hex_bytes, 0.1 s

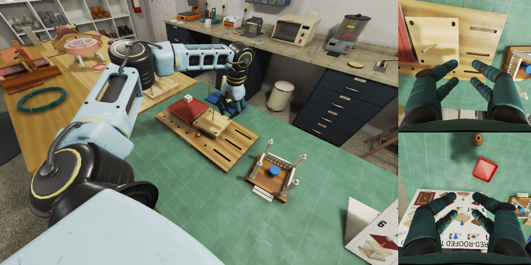R 491 270 -94, 0 100 0, -83 0 55, 26, tips 19 -22 131, 19 21 131, -19 22 131, -19 -21 131. L 122 407 485, 0 100 0, 80 0 -60, 22, tips 18 20 131, 19 -19 131, -19 -19 131, -19 19 131. Base. Camera 590, 0 74 67, 100 0 0

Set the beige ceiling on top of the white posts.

8008047FE800800800C4480080080080080080080080080080080080081B706805800800800CC5800800800800800800800800800800800800800800800
